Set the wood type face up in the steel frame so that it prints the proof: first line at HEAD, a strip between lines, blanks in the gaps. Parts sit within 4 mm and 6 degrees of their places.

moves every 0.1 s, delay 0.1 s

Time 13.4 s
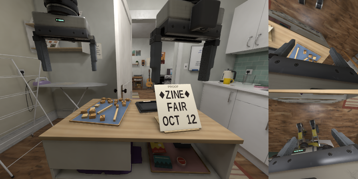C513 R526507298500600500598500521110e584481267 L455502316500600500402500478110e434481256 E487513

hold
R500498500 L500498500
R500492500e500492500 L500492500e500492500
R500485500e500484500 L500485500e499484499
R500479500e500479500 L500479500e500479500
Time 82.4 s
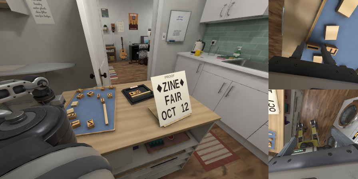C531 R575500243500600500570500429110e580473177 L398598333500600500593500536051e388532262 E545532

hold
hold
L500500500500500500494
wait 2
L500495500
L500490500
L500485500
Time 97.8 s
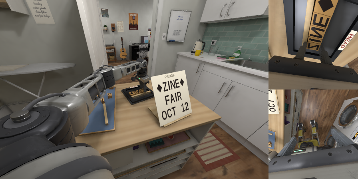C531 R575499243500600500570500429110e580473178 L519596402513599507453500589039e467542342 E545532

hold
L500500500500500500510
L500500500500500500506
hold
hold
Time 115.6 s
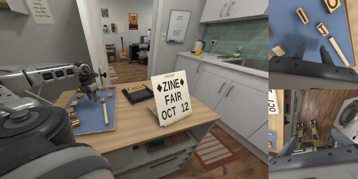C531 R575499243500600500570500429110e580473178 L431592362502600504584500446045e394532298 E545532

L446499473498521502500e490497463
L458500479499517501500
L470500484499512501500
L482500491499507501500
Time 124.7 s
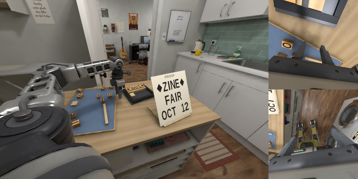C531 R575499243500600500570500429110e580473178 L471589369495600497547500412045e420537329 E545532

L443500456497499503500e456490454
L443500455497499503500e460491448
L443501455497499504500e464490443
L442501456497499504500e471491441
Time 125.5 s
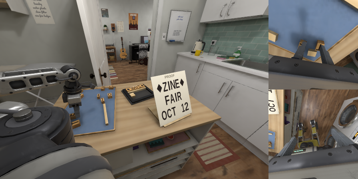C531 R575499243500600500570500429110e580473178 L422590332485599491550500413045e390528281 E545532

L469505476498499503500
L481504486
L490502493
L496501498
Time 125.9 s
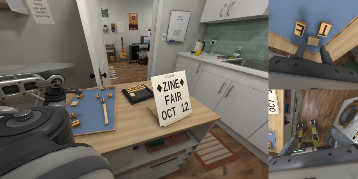C531 R575499243500600500570500429110e580473178 L411591323482598489551500414045e389526265 E545532

hold
hold
L500505500500500500507
L500510500
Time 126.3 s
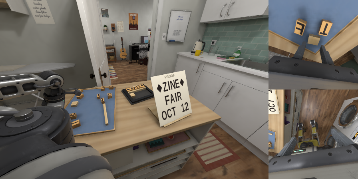C531 R575499243500600500570500429110e580473178 L410592322482598489551500414045e389525264 E545532

L500515501e499506503
L500517501e499506503
L500514500e500504504
L501509500e500502503
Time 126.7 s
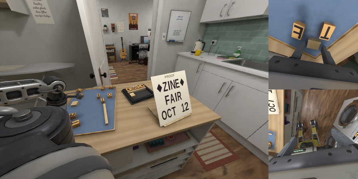C531 R575499243500600500570500429110e580473178 L410598322482598489551500414052e388527266 E545532

L501505500e500502502
hold
hold
hold
L500500500500500500481
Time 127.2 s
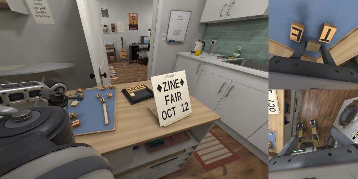C531 R575499243500600500570500429110e580473178 L410600323482598489551500414052e388528266 E545532

hold
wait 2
L500499500500500500494
hold
L500500500
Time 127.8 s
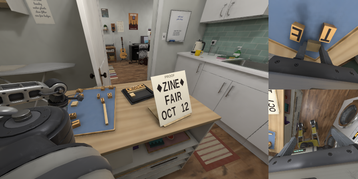C531 R575499243500600500570500429110e580473178 L410600323482598489551500414039e388528266 E545532

hold
hold
L500496500
L500490500
L500484500
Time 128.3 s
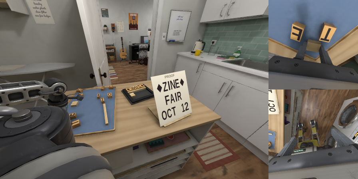C531 R575499243500600500570500429110e580473178 L410599323482598489551500414039e388527266 E545532

L501481501
L505481503500497500500
L510483507500492500500
L520488514500484500500e500505526
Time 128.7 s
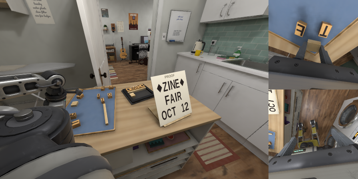C531 R575499243500600500570500429110e580473178 L412591324483598489554500416039e389525266 E545532

L530494522499477500500
L541499530499468500500
L550500536500461500500
L556500540501457500500e518511561
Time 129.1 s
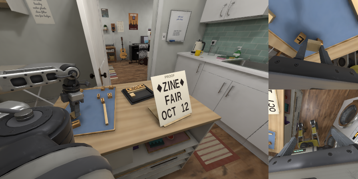C531 R575499243500600500570500429110e580473178 L426589334488598482582499443039e390527282 E545532

L559500542501454500500e524513559
L561500543500453500500e529514556
L561500542500453500500
L561500543501453500500
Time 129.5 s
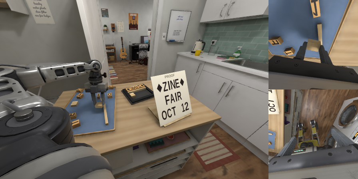C531 R575499243500600500571500429110e580473178 L452588352502598478600500508039e400532309 E545532

L560501543501452500500
L560501543501452500500
L560500543501453500500
L560500544501453500500
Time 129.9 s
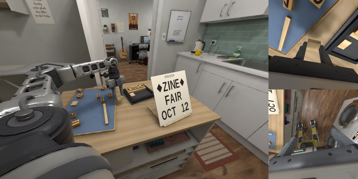C531 R575499243500600500570500429110e580473178 L479588370515598484571501571039e417536327 E545532

L560500544501453500500
L559501544501453500500e554502523
L558501543502454500500
L552502539502458501500
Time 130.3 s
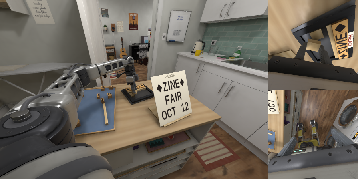C531 R575499243500600500570500429110e580473178 L505589389521598497509501600039e439539338 E545532

L545504534501463501500
L534504527501472500500
L523504520502480500500
L511504512502488500500
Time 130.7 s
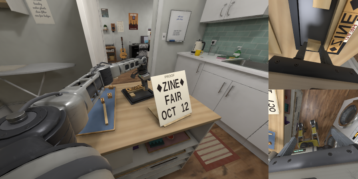C531 R575499243500600500570500429110e580473178 L523590401519598507461501592039e464539342 E545532

L504502507501495500500
L501501503
hold
hold
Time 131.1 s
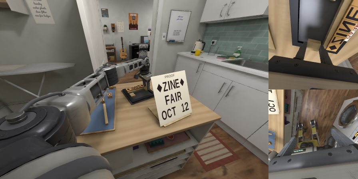C531 R575499243500600500570500429110e580473178 L526591403519598509454500589039e471539342 E545532

hold
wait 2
L499500500500500501500
L498499499
L499500499500499501500
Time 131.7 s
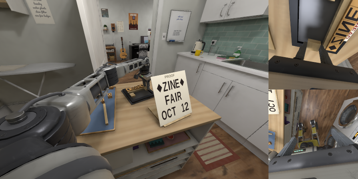C531 R575499243500600500570500429110e580473178 L525591404518598509454500589039e471539342 E545532

L499503500
L500505500
L500506500
L500506500
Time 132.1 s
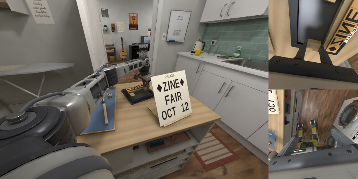C531 R575499243500600500570500429110e580473178 L525593403517598510453500589039e471540342 E545532

L500506500
L501505500
L502505500
L502505501
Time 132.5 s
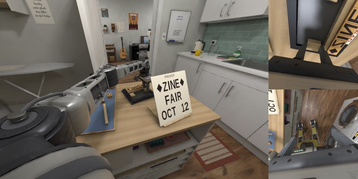C531 R575499243500600500570500429110e580473178 L525595403517598510453500589039e471541342 E545532

L501505501
L501504501
L501503500
L500502500
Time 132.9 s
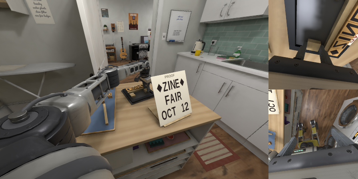C531 R575499243500600500570500429110e580473178 L526597404517598510453500588039e472542341 E545532

hold
hold
hold
L500500500500500500510
L500500500500500500506
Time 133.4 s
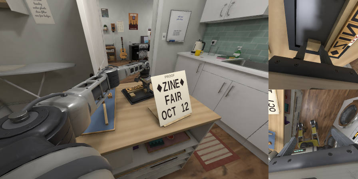C531 R575499243500600500570500429110e580473178 L526597404517598510453500589039e472542341 E545532

hold
hold
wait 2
L500497500
L500492499500501500500
